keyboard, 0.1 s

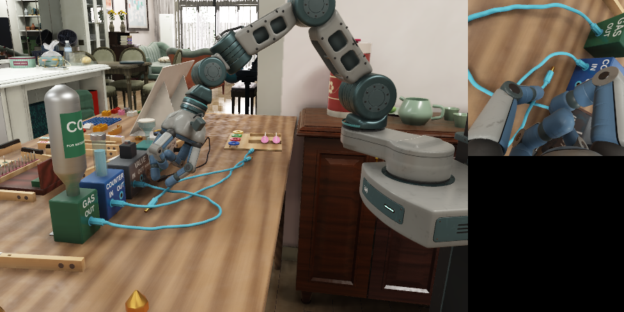R -159 318 876, -38 87 -32, -86 -20 47, 19, tips 0 -18 158, 21 0 125, 0 20 157, 23 0 99. Base. Camera 380, 0 29 96, 100 0 0

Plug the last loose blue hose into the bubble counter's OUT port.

> a1 f2 s2 x1
